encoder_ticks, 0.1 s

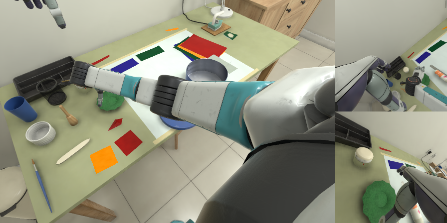R joints 49 9 -46 50 1 -73 75, 669 -158 70, 0 0 -100, 76 -65 0, 93, tips 15 -37 105, 21 130 99, 4 132 103, -12 132 99, -32 124 76. L joints 96 8 -75 89 58 -98 74, 548 -96 469, 0 0 -100, -100 0 0, 93, tips 15 10 122, 21 -103 119, 4 -105 123, -13 -106 119, -28 -102 98. Torso joints 480. Camera 93 -46 639, 45 -37 -81, -63 -78 0
2601,2146,1521,2620,2062,1223,2906,93,15,-37,105,21,130,99,4,132,103,-12,132,99,-32,124,76,3143,2141,1197,3061,2703,933,2892,93,15,10,122,21,-103,119,4,-105,123,-13,-106,119,-28,-102,98,480

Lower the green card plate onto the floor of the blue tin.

2597,2146,1521,2618,2059,1229,2911,93,15,-37,105,21,130,99,4,132,103,-12,132,99,-32,124,76,3143,2141,1197,3060,2703,933,2892,93,15,10,122,21,-103,119,4,-105,123,-13,-106,119,-28,-102,98,480
